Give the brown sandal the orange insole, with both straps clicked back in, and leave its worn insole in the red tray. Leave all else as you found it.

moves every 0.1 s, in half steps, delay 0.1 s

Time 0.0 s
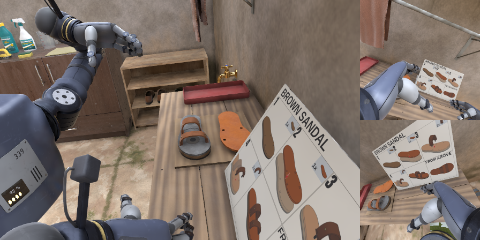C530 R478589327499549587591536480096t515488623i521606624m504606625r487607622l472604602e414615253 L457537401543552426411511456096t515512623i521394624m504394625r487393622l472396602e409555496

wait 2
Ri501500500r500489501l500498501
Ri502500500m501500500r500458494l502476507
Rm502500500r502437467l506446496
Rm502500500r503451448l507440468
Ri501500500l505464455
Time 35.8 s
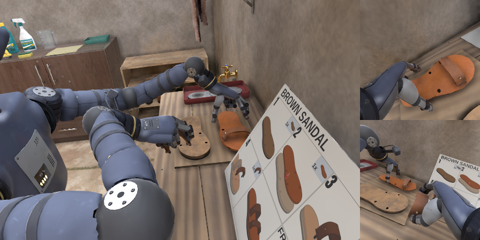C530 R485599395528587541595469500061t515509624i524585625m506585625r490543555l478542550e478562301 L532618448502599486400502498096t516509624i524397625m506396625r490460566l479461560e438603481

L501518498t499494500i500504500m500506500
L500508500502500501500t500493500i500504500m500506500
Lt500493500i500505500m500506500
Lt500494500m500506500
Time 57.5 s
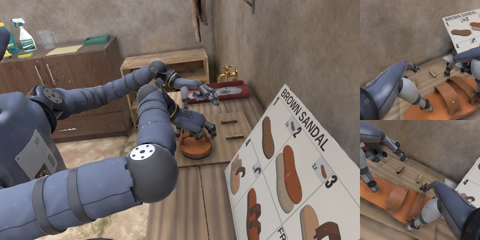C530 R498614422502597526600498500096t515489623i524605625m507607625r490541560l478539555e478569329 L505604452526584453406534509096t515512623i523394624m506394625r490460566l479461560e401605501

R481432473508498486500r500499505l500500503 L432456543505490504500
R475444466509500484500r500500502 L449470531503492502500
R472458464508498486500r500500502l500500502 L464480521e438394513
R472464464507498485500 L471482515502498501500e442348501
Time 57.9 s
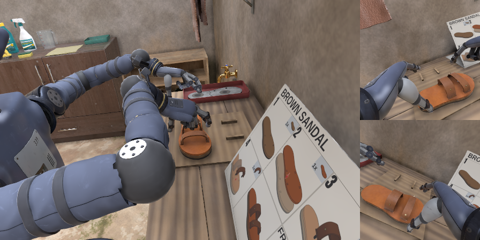C530 R494601416511594531599488501096t516488623i524605624m507607625r490540565l478539558e479562322 L492596460528586457405532503096t515512623i523394624m506394625r490460566l479461560e384587507

R467460457508498483500 L467478520503494502500e443342486
R459456448510498480500 L462474527502492501500e444384478
R458458450512498481500 L470482523500494500500e461442482
R463466457509498484500 Le485484493
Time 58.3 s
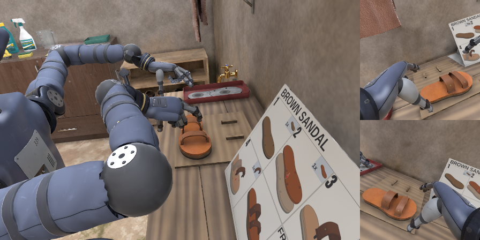C530 R487592407523590538597475501096t516488623i524605624m507607625r490541566l478539559e478557313 L485592465529587459405532500096t515512623i523394624m506394625r490460566l479461560e372559505

R478478473504500491500
hold
R498498499
hold
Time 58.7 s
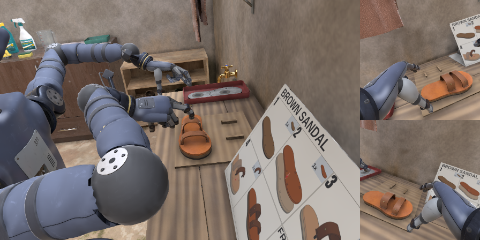C530 R483588402528587541595469500096t516488623i524605624m507607625r490541566l478539559e477554308 L485592466529587459405531499096t515512623i523394624m506394625r490460566l479461560e370556504

R500500500
L500498500
hold
R498500499
hold
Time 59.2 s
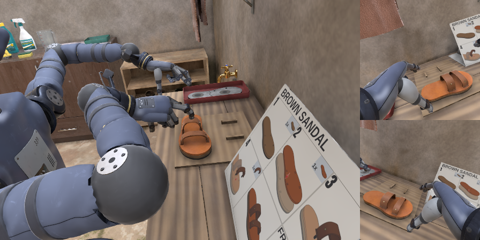C530 R483588402528587541595469500096t516488623i524605624m507607625r490541566l478539559e477554308 L485591466529587459405531499096t515512623i523394624m506394625r490460566l479461560e370557504

hold
hold
hold
hold
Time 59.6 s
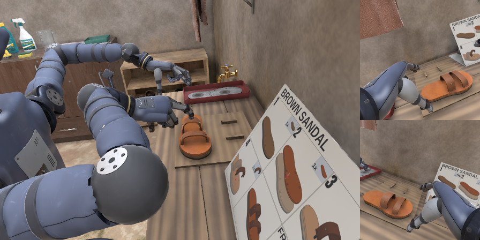C530 R483588402528587541595469500096t516488623i524605624m507607625r490541566l478539559e477554308 L485591466529587459405531499096t515512623i523394624m506394625r490460566l479461560e370557504

hold
hold
hold
hold
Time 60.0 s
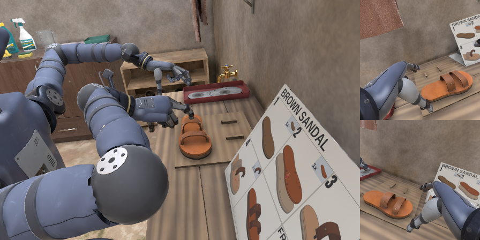C530 R483588402528587541595469500096t516488623i524605624m507607625r490541566l478539559e477554308 L485591466529587459405531499096t515512623i523394624m506394625r490460566l479461560e370557504

done
